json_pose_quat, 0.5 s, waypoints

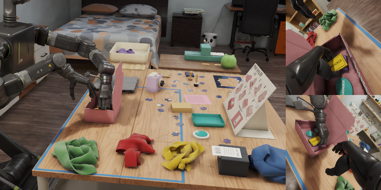R 454 -190 908, 6 3 -100, 86 50 7, 69, tips 15 4 124, 21 89 126, 4 89 125, -13 89 121, -28 91 109. L 520 -42 777, 0 0 -100, -14 99 0, 46, tips 15 -14 124, 21 -75 126, 4 -75 125, -13 -74 122, -28 -70 109. Base. Camera 883 -1673 1523, -9 93 -37, 99 11 4
{"right": {"position": [0.454, -0.190, 0.908], "rotation": [0.018, 0.498, 0.866, 0.030], "gripper": 0.069, "thumb": [0.015, 0.004, 0.124], "index": [0.021, 0.089, 0.126], "middle": [0.004, 0.089, 0.125], "ring": [-0.013, 0.089, 0.121], "little": [-0.028, 0.091, 0.109]}, "left": {"position": [0.520, -0.042, 0.777], "rotation": [0.002, -0.070, 0.998, 0.001], "gripper": 0.046, "thumb": [0.015, -0.014, 0.124], "index": [0.021, -0.075, 0.126], "middle": [0.004, -0.075, 0.125], "ring": [-0.013, -0.074, 0.122], "little": [-0.028, -0.070, 0.109]}, "base": [0.000, 0.000, 0.000]}

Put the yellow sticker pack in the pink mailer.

{"right": {"position": [0.454, -0.190, 0.909], "gripper": 0.070}, "left": {"position": [0.519, -0.041, 0.775], "rotation": [0.003, -0.070, 0.998, 0.001], "gripper": 0.032, "thumb": [0.015, -0.020, 0.124], "index": [0.021, -0.072, 0.125], "middle": [0.004, -0.072, 0.125], "ring": [-0.013, -0.073, 0.122]}}
